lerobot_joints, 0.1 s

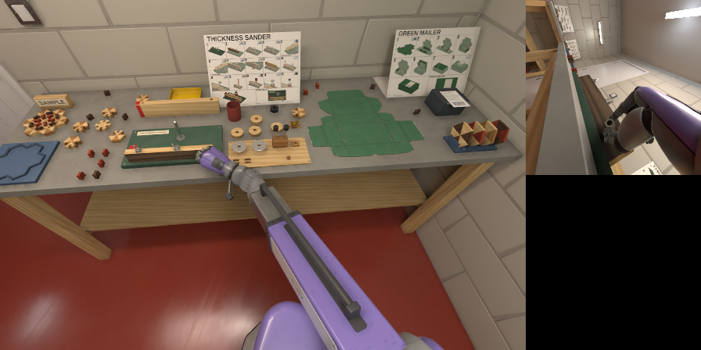R joints -44 72 117 120 -39 -158, 518 613 44, 51 73 -46, -29 65 70, 0, tips 15 34 122, 16 64 123, 7 33 76, -8 29 69, -17 31 61. Torso joints 597. Base. Camera 26 197 729, 57 20 -80, 33 -94 0
{"j1.pos": -43.5, "j2.pos": 71.6, "j3.pos": 117.1, "j4.pos": 120.1, "j5.pos": -39.1, "j6.pos": -157.7, "grip.pos": 0, "thumb_x.pos": 15.0, "thumb_y.pos": 34.2, "thumb_z.pos": 121.8, "index_x.pos": 15.6, "index_y.pos": 64.2, "index_z.pos": 122.5, "middle_x.pos": 6.6, "middle_y.pos": 32.9, "middle_z.pos": 75.5, "ring_x.pos": -7.9, "ring_y.pos": 29.0, "ring_z.pos": 69.2, "little_x.pos": -16.8, "little_y.pos": 30.6, "little_z.pos": 61.2, "t1.pos": 597.1, "forward.pos": 0.0, "left.pos": 0.0, "turn_left.pos": 0.0}

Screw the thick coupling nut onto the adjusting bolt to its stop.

{"j1.pos": -43.6, "j2.pos": 71.7, "j3.pos": 117.5, "j4.pos": 119.6, "j5.pos": -38.9, "j6.pos": -157.8, "grip.pos": 0, "thumb_x.pos": 15.0, "thumb_y.pos": 33.1, "thumb_z.pos": 121.8, "index_x.pos": 15.6, "index_y.pos": 65.2, "index_z.pos": 122.5, "middle_x.pos": 6.5, "middle_y.pos": 32.8, "middle_z.pos": 75.6, "ring_x.pos": -7.9, "ring_y.pos": 29.0, "ring_z.pos": 69.2, "little_x.pos": -17.3, "little_y.pos": 30.6, "little_z.pos": 61.7, "t1.pos": 597.2, "forward.pos": 0.0, "left.pos": 0.0, "turn_left.pos": 0.0}
